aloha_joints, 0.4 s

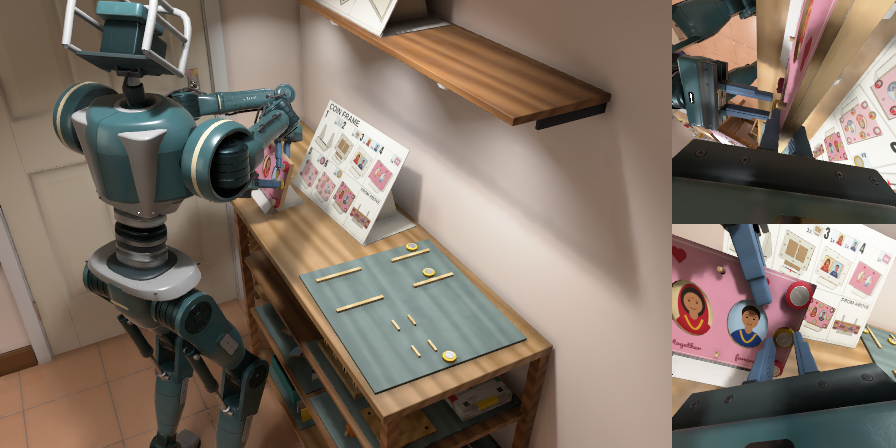R joints 86 -13 -133 97 45 -113 124, 432 -38 915, 81 -49 -32, -31 -82 48, 26. L joints 74 -2 -72 38 -81 101 -77, 494 -26 950, -50 -28 -82, 81 -50 -32, 12. Torso joints 441. Base. Camera -863 -1101 1879, 70 45 -55, 54 -84 -1
[1.295, -0.032, -1.260, 0.657, -1.421, 1.770, -1.336, 0.11, 1.502, -0.229, -2.325, 1.700, 0.789, -1.975, 2.164, 0.24, 0.441, 0.000, 0.000, 0.000]

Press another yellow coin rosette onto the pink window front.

[1.285, -0.032, -1.263, 0.653, -1.424, 1.762, -1.339, 0.00, 1.516, -0.245, -2.328, 1.712, 0.816, -1.978, 2.182, 0.24, 0.439, 0.000, 0.000, 0.000]
